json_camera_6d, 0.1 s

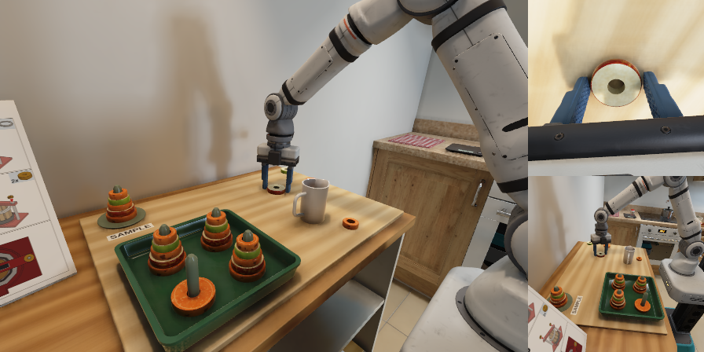R 37 30 731, -3 94 34, 95 14 -29, 58. Base. Camera 306, 4 -94 -34
{"arm": {"position": [0.037, 0.030, 0.731], "rotation": [0.320, -0.309, 0.895, 0.947, 0.138, -0.291], "gripper": 0.058}, "base": [0.000, 0.000, 0.000]}

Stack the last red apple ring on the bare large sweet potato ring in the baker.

{"arm": {"position": [0.037, 0.030, 0.730], "rotation": [0.320, -0.310, 0.895, 0.947, 0.139, -0.291], "gripper": 0.048}, "base": [0.000, 0.000, 0.000]}
